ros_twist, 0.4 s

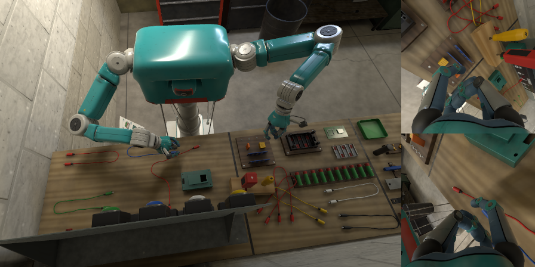R 365 -51 938, -4 63 -78, -16 -77 -62, 0, tips 0 22 80, 15 0 123, 0 -7 98, -15 0 123. L 385 361 1064, 44 -9 -89, 89 16 42, 0, tips 0 -22 80, 15 0 123, 0 8 97, -15 0 123. Base. Camera 715 26 1860, -42 4 -91, 7 100 1

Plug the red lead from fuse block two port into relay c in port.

right_twist: {linear: {x: -0.051, y: 0.074, z: 0.003}, angular: {x: -0.02, y: -0.18, z: 0.66}}
right_gripper: {position: 0.000}
right_thumb: {thumb_x: 0.000, thumb_y: 0.000, thumb_z: 0.000}
right_index: {index_x: 0.000, index_y: 0.000, index_z: 0.000}
right_middle: {middle_x: 0.000, middle_y: 0.000, middle_z: 0.000}
right_ring: {ring_x: 0.000, ring_y: 0.000, ring_z: 0.000}
left_twist: {linear: {x: 0.000, y: 0.000, z: 0.000}, angular: {x: 0.00, y: 0.00, z: 0.00}}
left_gripper: {position: 0.000}
left_thumb: {thumb_x: 0.000, thumb_y: 0.000, thumb_z: 0.000}
left_index: {index_x: 0.000, index_y: 0.000, index_z: 0.000}
left_middle: {middle_x: 0.000, middle_y: 0.000, middle_z: 0.000}
left_ring: {ring_x: 0.000, ring_y: 0.000, ring_z: 0.000}
cmd_vel: {linear: {x: 0.000, y: 0.000}, angular: {z: 0.000}}
